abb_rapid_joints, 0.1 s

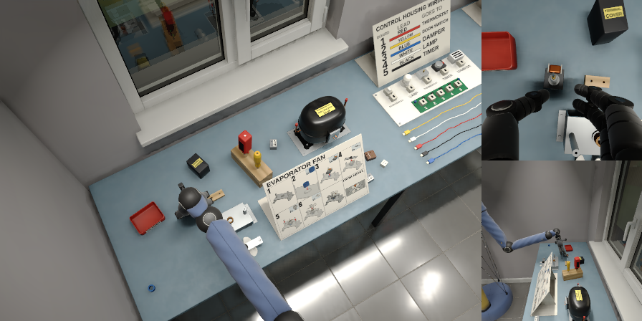R joints 10 17 50 88 -7 -94 103, 541 -881 91, 10 -23 -97, -85 -53 4, 43, tips 0 -34 176, 15 32 178, -15 32 178. Torso joints 940. Base. Camera 272 -321 1642, 6 -44 -89, -100 -4 -4
MoveAbsJ [9.9,17.4,49.7,88.4,-6.8,-93.8,102.9], vmax, fine, tool0;
g_MoveTo 43.1;
Set_thumb [0.0,-33.7,176.3];
Set_index [15.2,32.0,178.1];
Set_middle [-15.2,31.7,178.4];
Set_torso [940.1];
Set_base [0.0,0.0,0.0];

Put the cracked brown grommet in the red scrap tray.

MoveAbsJ [2.4,13.6,50.2,98.8,-6.8,-88.3,101.7], vmax, fine, tool0;
g_MoveTo 41.7;
Set_thumb [0.0,-32.4,176.2];
Set_index [15.2,29.5,178.0];
Set_middle [-15.2,29.3,178.3];
